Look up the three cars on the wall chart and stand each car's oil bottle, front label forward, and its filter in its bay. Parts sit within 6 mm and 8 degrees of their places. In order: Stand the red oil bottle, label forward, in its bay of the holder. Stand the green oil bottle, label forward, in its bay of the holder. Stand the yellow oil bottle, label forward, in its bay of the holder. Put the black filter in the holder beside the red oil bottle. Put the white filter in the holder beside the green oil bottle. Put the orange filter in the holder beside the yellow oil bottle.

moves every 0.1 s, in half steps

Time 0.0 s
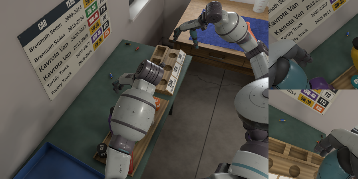C548 R569705529500600500419500558119t521486652i530630654m506630655e679723523 L488698425500600500582500443119t521513652i530370654m506370654e475692310

hold
R496498492t500503501i500497501m500496500e502492501 L497496493e500492486
R488496479t500507501i500493501m500493500e500484503 L491492481502502497500e506480463
R475494456500498500500t500510501i500490501m500490500e477484506 L482484463505504496500e510482441
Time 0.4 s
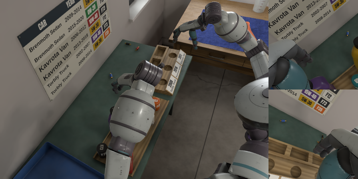C548 R567705527500600500419500558112t521492653i530624655m506625654e679722523 L487697423501600501581500442119t521513652i530370654m506370654e476690307

R462490432t500511500i500490500m500489500e464480509 L475476446507504493500e511498425
R452492415500498500500t500510500i500490500m500489500e449478510 L466472427510504490500
R448492407500496500500t500510500i500490500m500489500e442472510 L458466414511506488500
R444492405t500510500i500490500m500489500e439470511 L453462406512508486500
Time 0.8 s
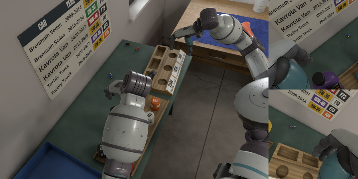C548 R557703509500600501417500556085t521505653i530610655m506611654e669717525 L480690407508599508579498438119t521514652i530370654m506370654e479691289

R446490403500496500500t500506500i500497500m500495500e435458509 L454460402512508486500
R446492403t500505500i500497500m500495500e435450506 L454458402512506486500
R444492405497496500500m500499500e430452502 L454458402512506486500
R446494406497496500500t500513500i500491500m500495500e428450498 L453460404512506486500
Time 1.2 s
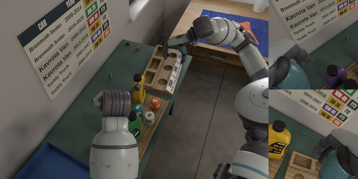C548 R545701488500600500416500554074t521511653i530606655m506605655e654707526 L470682386518597516575497434119t521514652i530370654m506370654e486695268

R446494406t500501500i500499500m500499500e430440495 L453462404510508485500
R444494405499496502500t500504500i500498500m500498500e424444491 L453460404510508485500
R444494405t500495500i500502500m500501500e424440486 L453460404510506485500
R444496405500496500500e419444483 L453460404510506485500e517502473
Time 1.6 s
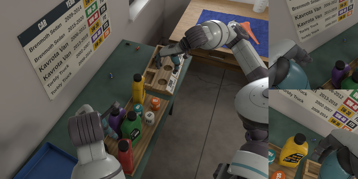C548 R534700468500600500415500552069t521514653i530603655m506604655e638695524 L461673366530593523571495430119t521514652i530370654m506370654e493697255

R447494404500496500500e413450478 L454460405510506485500e521504471
R446498403e417444472 L454468412509506487500e517500473
R444492405499496502500e416444466 L460466421508506489500
R446488406e413452461 L468472434505504489500
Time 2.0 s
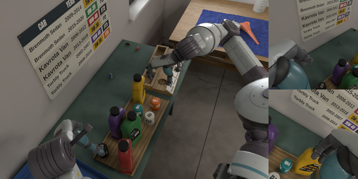C548 R522699447500600501413500550071t521512653i530604655m506604655e619683518 L453665347540588528567493426119t521514652i530370654m506370654e496697250

R446486406499496502500e422438455 L475478448503502492500
R446484406e422440451 L482486466502502494500
R446482406499496502500e419452445 L489490478
R446486406 L494496488
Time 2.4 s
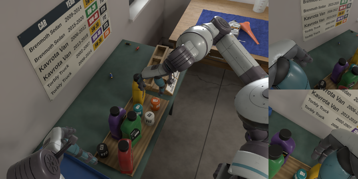C548 R511695426500600500412500548071t521512653i530604655m506604655e601671507 L449662340543586529566492425119t521514652i530370654m506370654e497697250

R446488406499496502500 L498498496500500500500
R444490405
R444494405500496500500
R444502405
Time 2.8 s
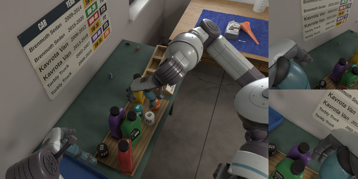C548 R500694409500600500411500546071t521512653i530604655m506604655e583666493 L449662340543586529566492425119t521514652i530370654m506370654e497697250

R446508406499496502500
R446516406
R448522407499496502500
R448528410
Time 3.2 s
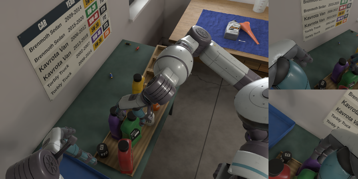C548 R488697386501600500410500544071t521512653i530604655m506604655e568664477 L449662340543586528566492425119t521514652i530370654m506370654e497697250

R449536413499498502500
R457540426499498502500
R468540441
R478534462499498502500
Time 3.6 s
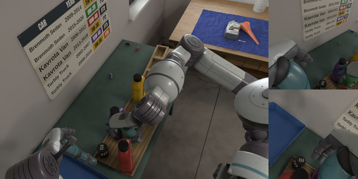C548 R479706371501600500410501543072t521512653i530604655m506604655e557667463 L449662340543586529566492425119t521514652i530370654m506370654e497697250

R489526480 L500500503
R496516495
hold
hold
R500500500
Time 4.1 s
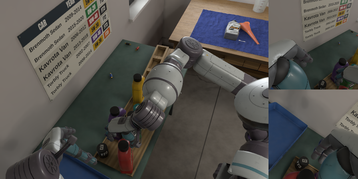C548 R478708369500600500409500542072t521512653i530604655m506604655e555668461 L449662340543586529566492425119t521514652i530370654m506370654e497697250

Rt500501500
R502506501t500504500i500497500m500496500
R503516500500500503500t500505500i500496500m500495500
R503526500t500505500i500496500m500495500
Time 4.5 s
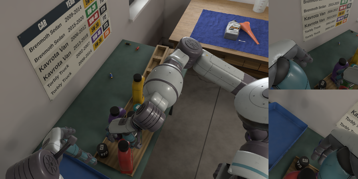C548 R478711369499600500409499542064t522516653i530601655m506600655e555669462 L449662340543586529566492425119t521514652i530370654m506370654e497697250

R503534500t500504500i500495500m500495500
R501536498t500504500i500495500m500495500
R500534500t500504500i500495500m500495500
R500524500t500504500i500494500m500495500
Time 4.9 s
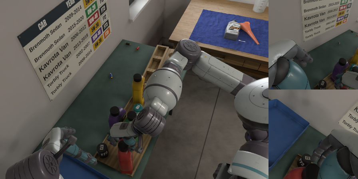C548 R479717369499600500409499542055t522520653i530596655m506595655e555673462 L449662340543586529566492425119t521514652i530370654m506370654e497697250

R502516501t500504500i500494500m500495500
R500508500t500504500i500494500m500495500
R500504500t500504500i500493500m500495500
R500502500t500504500i500493500m500495500
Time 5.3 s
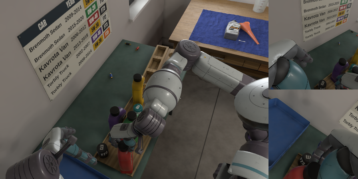C548 R479719369499600500409499542043t522525653i530588655m506588655e554674463 L449662340543586529566492425119t521514652i530370654m506370654e497697250

Rt500505500i500498500m500495500
Rt500507499i500494498m500498499
Rt501519496i500486496m500495498
Rt503531492i500478494m500491497
Rt503532491i500477494m500490497
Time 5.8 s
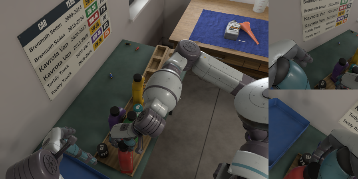C548 R479720369499600500409499542039t521527653i530586655m506587654e554674463 L449662340543586529566492425119t521514652i530370654m506370654e497697250

Rt504533490i499476493m500488496
hold
hold
R501492498
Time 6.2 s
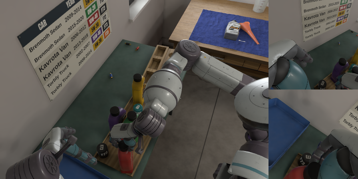C548 R479720369499600500409499542039t521527653i530586655m505586654e554674463 L449662340543586529566492425119t521514652i530370654m506370654e497697250

R504478498
R518458495
R539438496
R565426504500502500500
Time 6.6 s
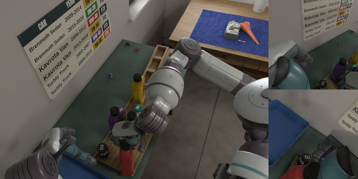C548 R482713369499600500409499542039t522527653i530586655m505586654e556670463 L449662340543585529566492425119t521514652i530370654m506370654e497697250

R585428518501504498500e546430525
R592444540503504500500e563424542
R588456559503504500500e569446558
R578468577501504498500e568476570
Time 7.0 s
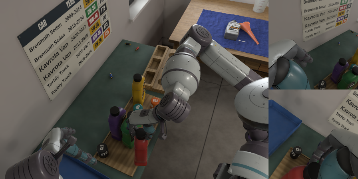C548 R501702376498600500410498544039t522527653i530586655m505586654e568658472 L449662340543585529566492425119t521514652i530370654m506370654e497697249

R568474591500506497500e573492578
R557478601e576502580
R550480603502504497500e579508579
R543482606501506498500e580512573
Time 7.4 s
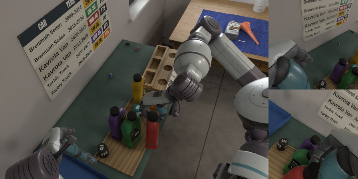C548 R513698396498600500412499547039t522527653i530586655m505586654e583658489 L449662341543586529566492425119t521514652i530370654m506370654e497697249

R539486608501506498500e586516572
R535486610503504500500e587524571
R532488611503504500500e587526564
R531488609501506498500e589524557
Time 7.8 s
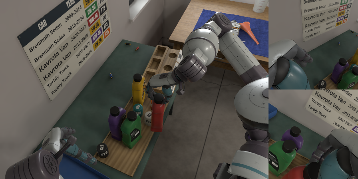C548 R520697417498600500413498550039t522527653i530586655m505586654e602664505 L449662340543586529566492425119t521514652i530370654m506370654e497697250

R528486610501506498500e593522553
R526486609503504500500e590526546
R524488609503504500500e586530541
R522490611503504500500e587530536
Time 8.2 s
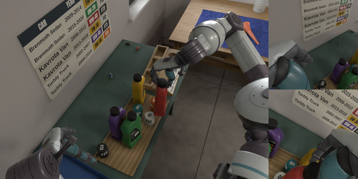C548 R526695440499600501415499553039t522527653i530586655m505586654e621671515 L449662340543586529566492425119t521514652i530370654m506370654e497697250

R521488613503506500500e584524530
R520488611e580524525
R518486610502506501500
R516488609
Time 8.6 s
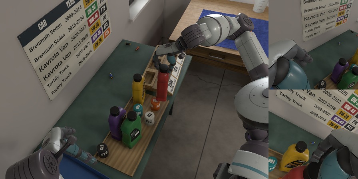C548 R530694468499600501417499556039t522527653i530586655m505586654e639677521 L449662340543586529566492425119t521514652i530370654m506370654e497697249

R515488611501504498500
R514486612503504500500
R512486611502506501500e556518507
R511486610502506501500e547510503
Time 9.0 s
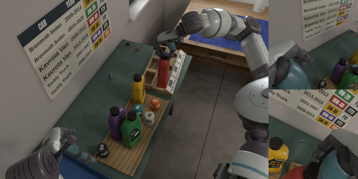C548 R533693492499600501419499559039t522527653i530586655m505586654e651682523 L449662341543586529566492425119t521514652i530370654m506370654e497697250

R510486612503506500500e541514504
R507486612e528512502
R505488611503504500500e528512502
R505488611502506501500e519508501
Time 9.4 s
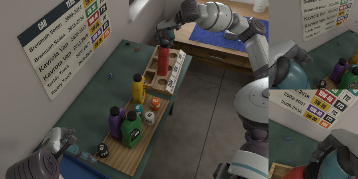C548 R534691516500600501421499561039t522527653i530586655m505586654e658685524 L449662341543586529566492425119t521514652i530370654m506370654e497697250

R505490611502506501500e516510501
R502492612504504501500t502533490m501489496e509508501
R502496612504504501500e504506501
R502500612503506500500e500504500
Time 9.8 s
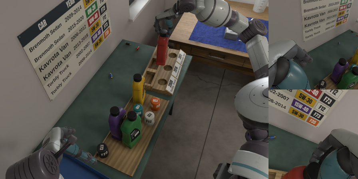C548 R535691541500600502423499564039t521527653i530586655m505586654e660687524 L449662341543586529566492425119t521514652i530370654m506370654e497697249

R502502612503506500500e493502500
R501504610
R502512609503504502500
R502520602503506502500
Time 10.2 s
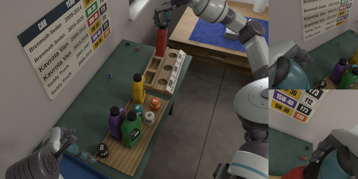C548 R536693562500600502425499566039t521527653i530586655m505586655e657689525 L449662341543586529566492425119t521514652i530370654m506370654e496697250

R505526591
R502530570503504500500
R500534549
R498528528
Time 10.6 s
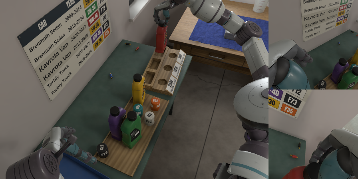C548 R536702582500600502427499569039t521527653i530586655m505586655e655692525 L449662341543586528566492425119t521514652i530370654m506370654e496697250

R499518512
R500506500
hold
hold
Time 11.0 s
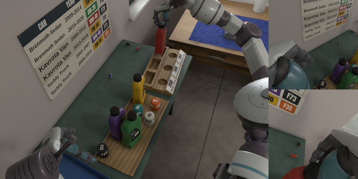C548 R536706584500600502427498569039t521527653i530586655m505586655e655693525 L449662341543586528566492425119t521514652i530370654m506370654e496697250

hold
hold
hold
hold
